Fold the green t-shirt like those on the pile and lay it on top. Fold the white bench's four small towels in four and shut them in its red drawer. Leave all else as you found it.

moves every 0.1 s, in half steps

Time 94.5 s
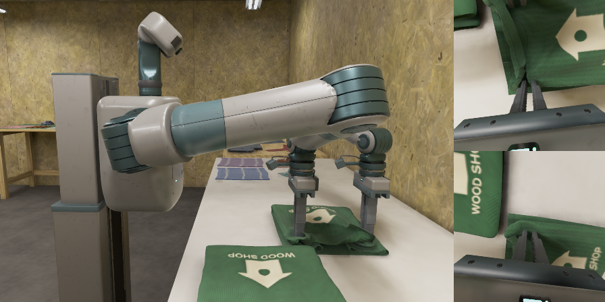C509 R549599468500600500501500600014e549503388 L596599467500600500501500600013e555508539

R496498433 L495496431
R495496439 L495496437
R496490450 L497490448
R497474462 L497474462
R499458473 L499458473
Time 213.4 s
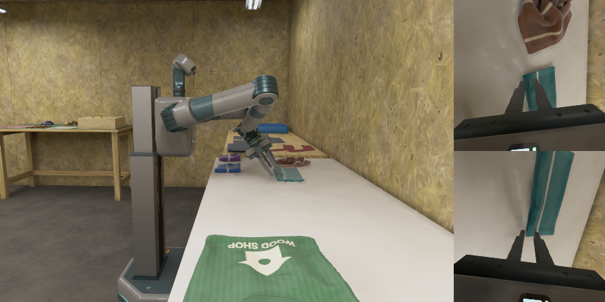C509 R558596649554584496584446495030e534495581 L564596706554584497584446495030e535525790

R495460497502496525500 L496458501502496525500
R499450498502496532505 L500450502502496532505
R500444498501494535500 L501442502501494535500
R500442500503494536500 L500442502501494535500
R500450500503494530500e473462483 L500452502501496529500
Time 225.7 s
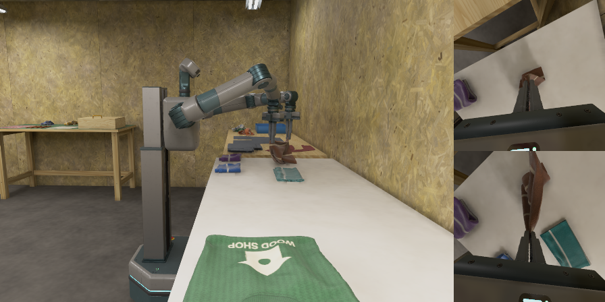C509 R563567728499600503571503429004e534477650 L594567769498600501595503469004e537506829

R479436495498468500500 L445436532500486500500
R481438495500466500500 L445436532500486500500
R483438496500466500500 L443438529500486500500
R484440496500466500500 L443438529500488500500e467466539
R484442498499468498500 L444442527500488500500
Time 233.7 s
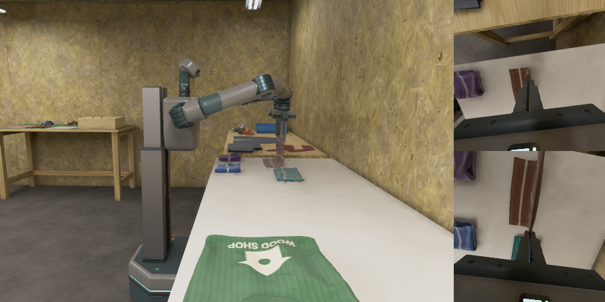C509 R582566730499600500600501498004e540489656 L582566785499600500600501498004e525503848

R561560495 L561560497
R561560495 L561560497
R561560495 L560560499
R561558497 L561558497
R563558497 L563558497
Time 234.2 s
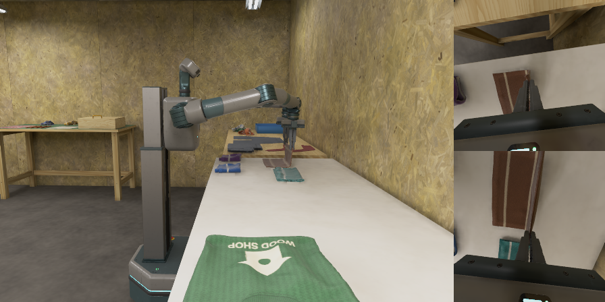C509 R595579730499600500600501498004e544501662 L595579785499600500600501498004e531510841

R563558495 L563558497
R559558496 L560556499e528532453
R550548496 L550546498
R538536497 L537534499
R522518495 L521518499
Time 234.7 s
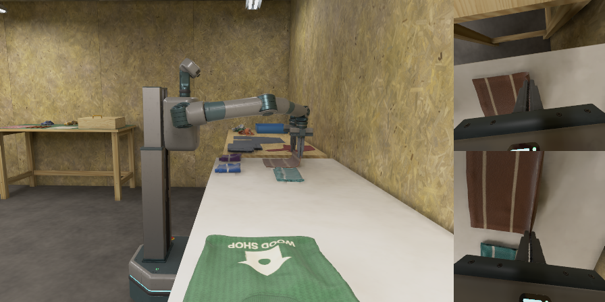C509 R606590729499600500600501498004e546511671 L606590785499600500600501498004e537517833

L509506498
hold
hold
hold
R490488498501500496500 L492488500501500496500
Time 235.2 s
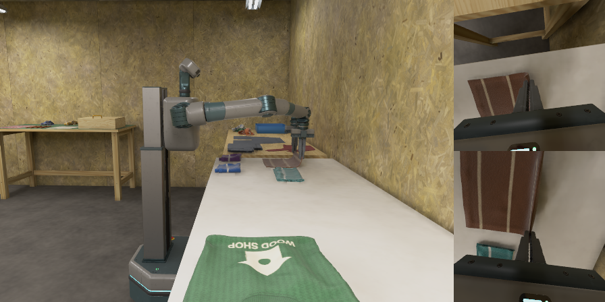C509 R608592729500600500600500498004e546513672 L609592785500600500600500498004e537517832

R482476498500500494500 L482476500500500494500
R469462499499500487500 L469462500501500488500
R459458500500498485500e490448456 L461456500500498484500
R451460498499498481500e487440451 L452460500500498482500
R445468499499498479500 L446468501499498479500
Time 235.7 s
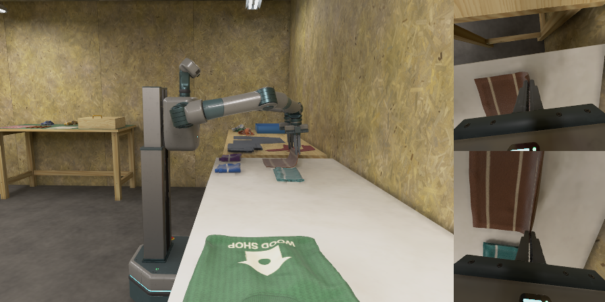C509 R601585729510599499599490499004e544503663 L602585785510600500599490498004e532513840

R439476497500500477500 L442476500500500477500
R436484499500500475500 L438482501498500475500
R434492500500500473500 L436490500499500473500e454494559
R435500498500500473500 L436500500499500473500
R435510498499500473500 L436510499499500473500
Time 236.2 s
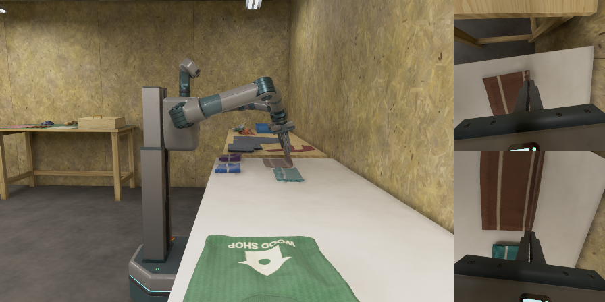C509 R589583729529596500596471499004e541492654 L589583785529596499596471498004e522511854

R437518497499500473500 L438518499500500473500
R438524499499500473500e491472510 L438522499500500473500
R438526499499500473500e496482517 L442526502499500471500
R441530498499500473500e500492525 L444530500499500471500
R445534499499500473500e505504528 L446534501499500473500
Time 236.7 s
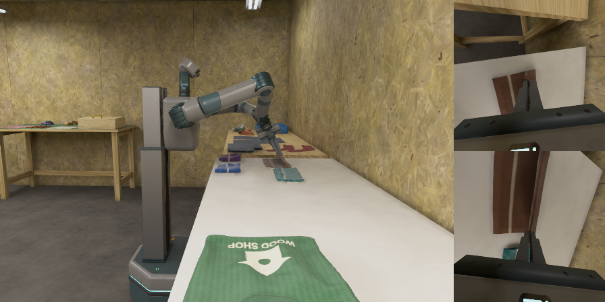C509 R576588729547588499588453499004e539486656 L578588785547588499588453498004e514516862

R449538498499500473500 L449538500500500473500
R451542498498500475500 L451540500500500473500
R451544498498500475500 L453542499499500473500
R455544499500500475500 L457542500498500475500
R463538499499500479500 L465536500499500479500
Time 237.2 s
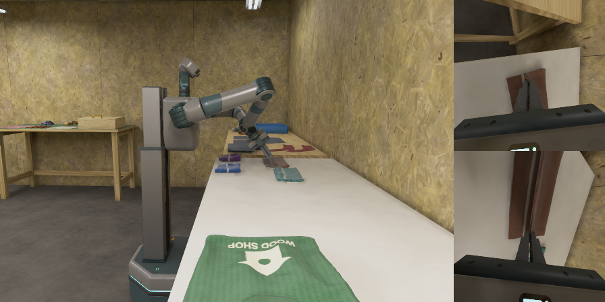C509 R567597729562578499578438500004e541492664 L568597785563578499578437498004e510526867

R472528497500502484500 L473528500500500484500
R482516498 L482516500
hold
L496500499
R497500497
hold
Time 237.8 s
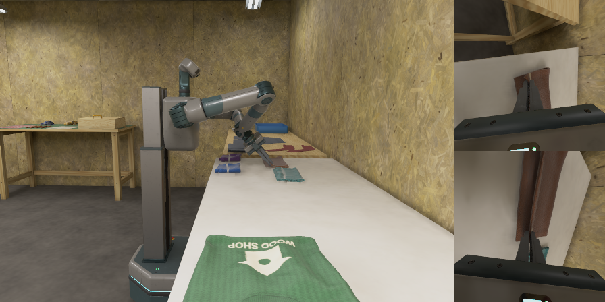C509 R564600729566575499575434499004e543497668 L566600785567575498575433498004e509531867

hold
R500496498500500498510 L500494500500498498510
R500492498500500498518 L502492500500498498518
R502490499e498490501 L505490497
R502492499500500502500 L503490497500500500500
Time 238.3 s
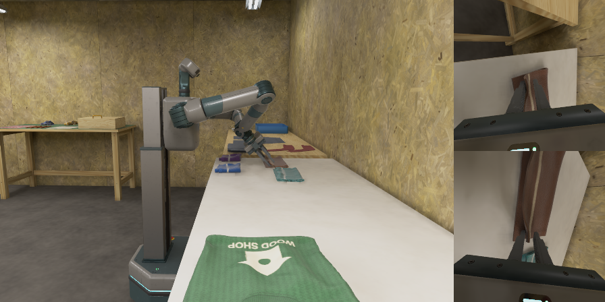C509 R565600729567574499574433499022e543496668 L566600785567574499574433499022e509531867

R490492500500500506500 L490490498500500506500
R473492500501500513500 L471492499501500513500
R461492500500500516500e497492489 L459492500502500517500e500474502
R455492499500500518500e495484488 L455492499501500519500
R454490501501500519500e493478488 L455488499501500521500
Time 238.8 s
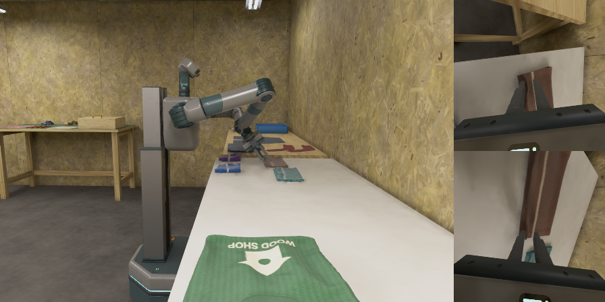C509 R559598729559581499580441499022e542493667 L560598785559580499580441499022e509527868

R457488500501500519500e493480486 L457488500501500519500
R469490500500500515500 L469488500500500515500
R482494500 L482494500
hold
hold
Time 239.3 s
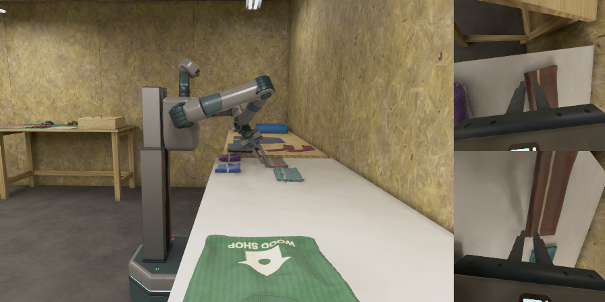C509 R554597729553585499585447499022e541490665 L555597785553585499585447499022e509524868

hold
hold
hold
L499498498
R499498498 L501498496
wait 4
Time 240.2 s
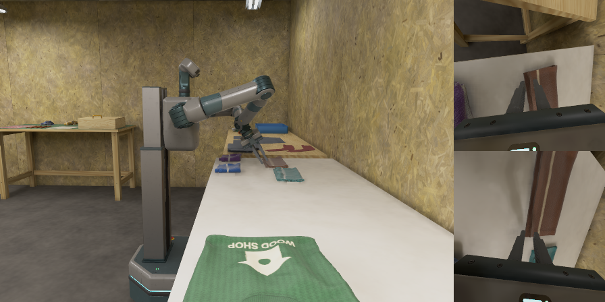C509 R554597729553585499585447499022e541490665 L556597785553585499585447499022e509524868

R500482490497494503504 L500482494497494505504
R503468480493488511511 L501466488493488511512
R505448464490480516500 L505446479490478516500
R507438454486474521505 L507436473486474521505
R509436447486470521500 L508434467484468523500
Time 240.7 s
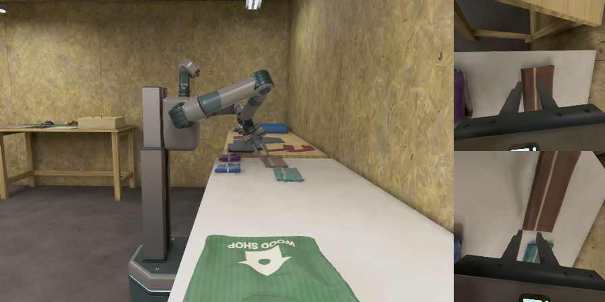C509 R555590725546589499588454510038e538483656 L557590782546589500588454510039e512519865

R512440445486468521500 L509438465484466523500
R513452441487466519500e467464419 L510452461487466519500
R513464439489466518500e468474422 L510466459489464518500
R513476433490464516500e472492421 L513476456490464516500
R516482428490464516503e475504418 L515482450492462516503
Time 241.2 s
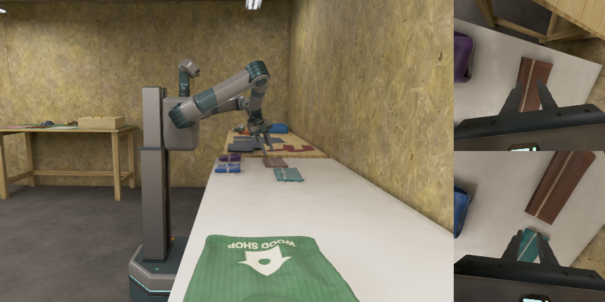C509 R558581712533594500588469536038e531475639 L560581775532595500588470537039e519512857

R517486424490462514500e476512416 L516486444492462515500
R518488420492462515500e474516415 L517488440492460515500
R519490416492462515500 L517490438492460515500
R519490414492462515500 L518490435494460515500e547486427
R520492412493460513500 L519490433495460513500
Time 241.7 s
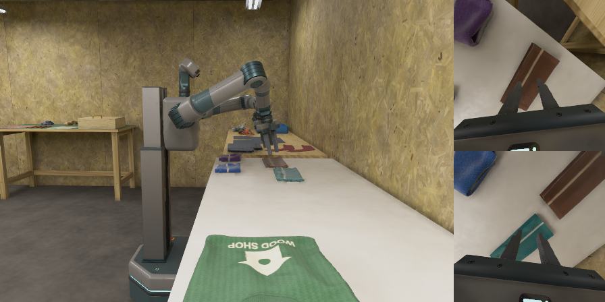C509 R563579696523597502577481560041e525478620 L564578763521598502576482563042e530509843

R520494412495460513500 L519490433495458511500
R520494410495460511500 L517494432495458511500
R520494412495460511500e471528435 L516494434498458510500
R520494412496458509500e471528441 L516496436498458510500
R519496414498458510500e472528446 L515496440498458508500
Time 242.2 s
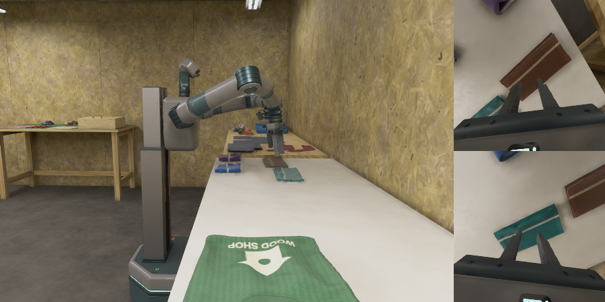C509 R568577677513599504558489581041e518484605 L568577748511599505554490584042e538507827

R518498418498458508500 L512502443499458506500
R518502420499460506500 L510508445499458504500
R517512422500460506500 L509518447501458504500
R515524423500460506500 L509526449501458504500
R515536425500458506500 L509534449501458504500
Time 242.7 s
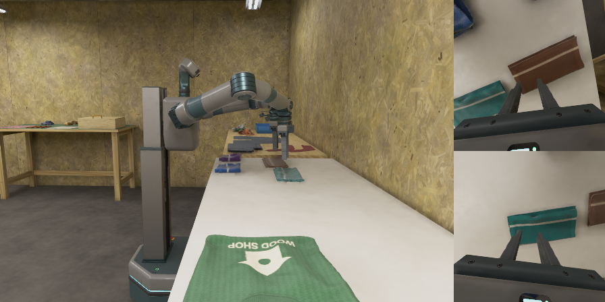C509 R573579660506600507532492595041e513492594 L571580737505600507526492596042e544509813

R516542430501460504500 L506540452501458504500
R513540441501466504500e496536483 L504536460501464504500
R509530455501474502500 L501528471501474502500
R504516474 L500514484500484500500
hold
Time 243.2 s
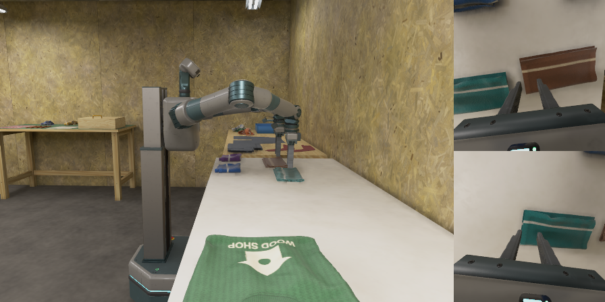C509 R576587648501600509510491599041e511499589 L573587729500600509503491600042e547513803

L498500500
hold
hold
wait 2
R499496506 L499498506
hold
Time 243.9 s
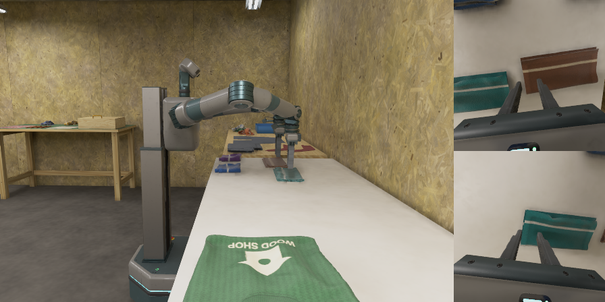C509 R576587647501600509509491599041e511499589 L573587728500600509501491600042e547513803

hold
hold
hold
R500508502 L498508501e501502496
R500518502 L498520501
R500532500 L497532503
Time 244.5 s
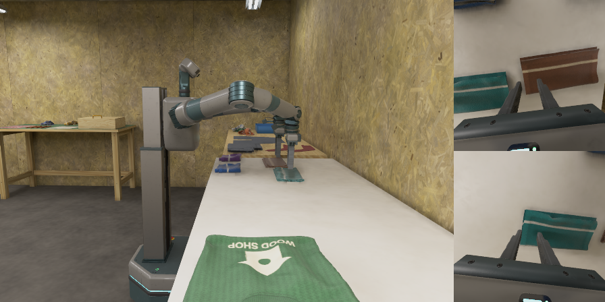C509 R576589648501600509509491599041e511500589 L573588728500600509501491600042e547513803

R500540500 L497540503
R500544500 L497544503
R500546500 L497546503
R500546500 L495548503
R500546500 L497546503
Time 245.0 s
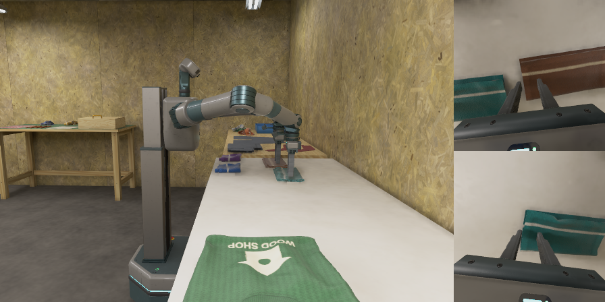C509 R576598647501600509509491599041e513504589 L572598729500600509502491600042e547519803

R502538500500500500500 L497538503
R500528502e514514510 L498530501
Re510504509
L498506501
R498502501
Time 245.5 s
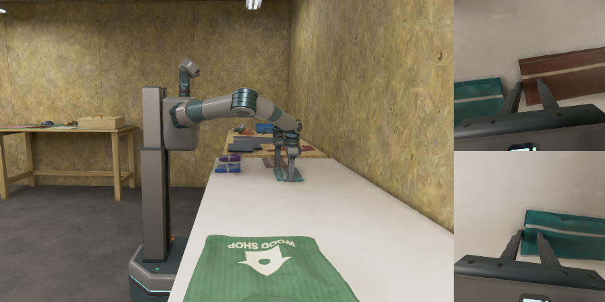C509 R577604647501600509509491599041e515506590 L572604729500600509501491600042e547522803

hold
hold
R499502506500500500490 L498502508500500502490
R499502512500500500490 L499502512500500502479
R500502516500500502490 L498502516
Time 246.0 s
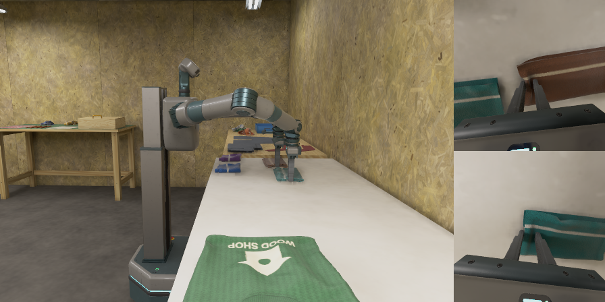C509 R577604648501600509509491599031e515507590 L572604730500600509502491600021e547523804

R500502518500500502490 L498502516500500500490
R500500518500500500490 L499502520
R500502518 L499504520500500500493
R498502516 L498504518500500500493
R499502512 L499508514
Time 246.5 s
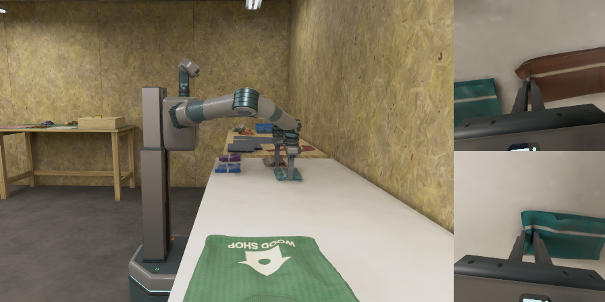C509 R577604651501600509509491599021e516506592 L572603732500600509502491600008e547522806

R498502508498500501490
R499502506500500502490
R499502504500500502494
R498502501500500500494
R498502501500500500495
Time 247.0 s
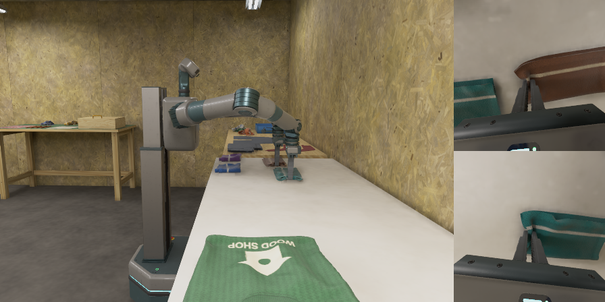C509 R577603652501600509509491599009e517506593 L572603733500600509502491600008e546522807

R498502501498500500495
hold
hold
hold
R498484508493500502500 L499492512494500500500e494492523
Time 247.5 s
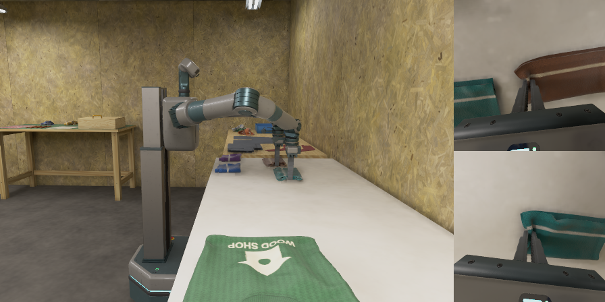C509 R577603652501600509509491599009e517506593 L572603733500600509502491600008e546522807

R499466514485500502500 L498474518485500500500
R500450525481500503500e530456547 L500458527481500501500
R500442531479500503500 L499444531479500501500
R500442535477500502500 L497442536479500501500
R499446539477500502500 L499446539477500500500
